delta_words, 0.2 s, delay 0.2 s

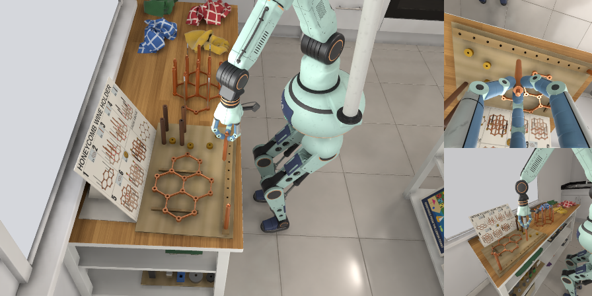R 72 1004 946, 0 100 0, -29 -1 -96, 10, tips 0 -13 146, 12 6 146, -11 6 146. Base. Camera 1189, 4 75 66, 100 -6 0

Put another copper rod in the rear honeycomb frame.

R left 5 down 2 away 103 cw 4 close 10t500507497i490495495m511494494
